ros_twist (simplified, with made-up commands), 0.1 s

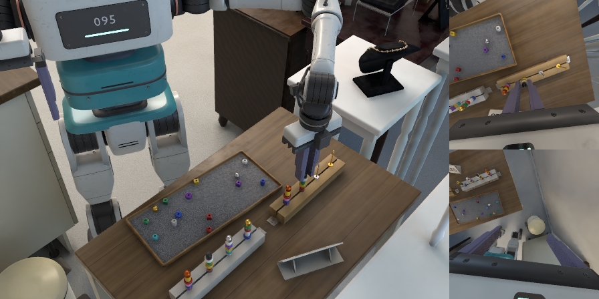R 426 -200 384, 0 0 -100, 0 -100 0, 128. L 479 383 96, 0 0 -100, -24 97 0, 19. Camera 1153 -35 966, -66 21 -72, 30 95 0

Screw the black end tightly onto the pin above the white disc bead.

right_twist: {linear: {x: 0.000, y: 0.000, z: 0.000}, angular: {x: 0.00, y: 0.00, z: 0.00}}
right_gripper: {position: 0.128}
left_twist: {linear: {x: 0.000, y: 0.000, z: 0.000}, angular: {x: 0.00, y: 0.00, z: 2.07}}
left_gripper: {position: 0.019}
